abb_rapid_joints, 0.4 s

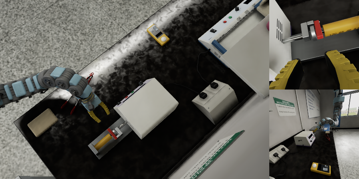R joints 35 11 -13 24 -60 -32 37, 586 -440 932, 2 -70 -71, -100 -3 0, 41. Torso joints 252. Base. Camera 512 -766 2284, 21 23 -95, 76 -65 1
MoveAbsJ [35.0,11.3,-12.9,23.9,-60.3,-31.8,37.3], vmax, fine, tool0;
g_MoveTo 40.8;
Set_torso [251.7];
Set_base [0.0,0.0,0.0];

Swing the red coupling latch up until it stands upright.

MoveAbsJ [37.8,11.3,-12.1,24.1,-57.8,-31.7,34.5], vmax, fine, tool0;
g_MoveTo 40.0;
Set_base [0.2,0.1,0.0];
